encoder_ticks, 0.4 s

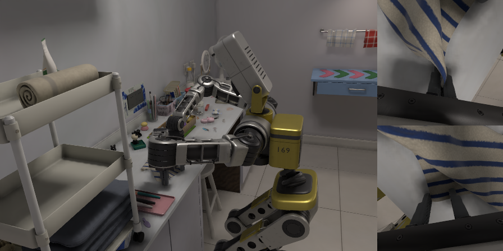R joints 109 4 -111 94 108 -70 12, 384 45 776, 0 0 -100, 95 -32 0, 35. L joints 109 47 -113 117 98 -76 -22, 389 178 776, 0 -1 -100, -100 -3 0, 2. Torso joints 235. Base. Camera -159 1219 1492, 35 -86 -37, -93 -36 -6
3286,2091,783,3120,3280,1254,2189,35,3285,2582,759,3374,3158,1185,1796,2,235,0,0,2048

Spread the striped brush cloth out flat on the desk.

3283,2091,781,3120,3277,1256,2190,35,3283,2583,761,3374,3157,1183,1769,0,235,0,0,2048
